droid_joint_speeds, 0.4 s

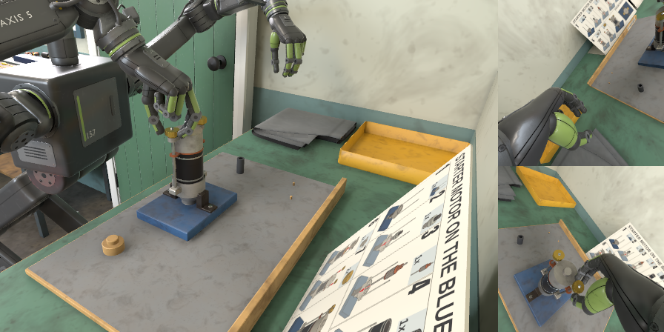R joints 142 58 -104 115 102 -81 46, 410 -214 205, -1 0 -100, 98 20 -1, 25, tips 15 28 124, 24 68 126, 6 68 125, -9 41 56, -22 41 51. L joints -41 138 62 77 129 -69 -10, 529 210 240, 0 0 -100, -76 65 0, 33, tips 15 -23 125, 24 -70 125, 6 -71 125, -10 -40 66, -22 -39 59. Torso joints 256. Base. Camera 678 -728 427, -21 87 -46, 96 26 5

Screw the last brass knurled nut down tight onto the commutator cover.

[-0.46, 0.08, 0.30, -0.53, 0.89, 0.07, -2.24, 0.72, -0.001, -0.006, 0.000, 0.000, 0.000, 0.000, 0.002, 0.005, 0.000, 0.000, 0.000, 0.013, -0.002, -0.004, 0.015, 0.00, 0.00, 0.00, 0.00, 0.00, 0.00, 0.00, 0.66, 0.000, 0.000, 0.000, 0.000, 0.000, 0.000, 0.000, 0.000, 0.000, 0.000, 0.000, 0.000, 0.000, 0.000, 0.000, -0.001, 0.000, 0.000, 0.000]
